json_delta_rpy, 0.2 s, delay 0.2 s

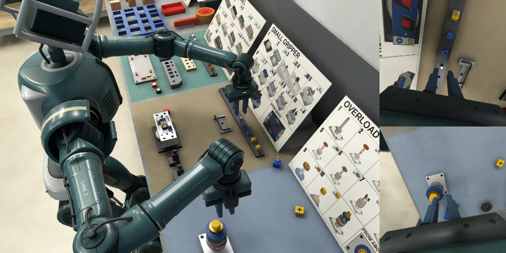R 361 -432 175, 0 0 -100, 100 1 0, 20. L 582 26 64, -1 0 -100, -100 -2 1, 22. Base. Camera 200 -889 938, 14 71 -69, 96 -26 -7

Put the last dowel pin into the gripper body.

{"left": {"position": {"x": 0.0, "y": 0.4, "z": -13.2}}}
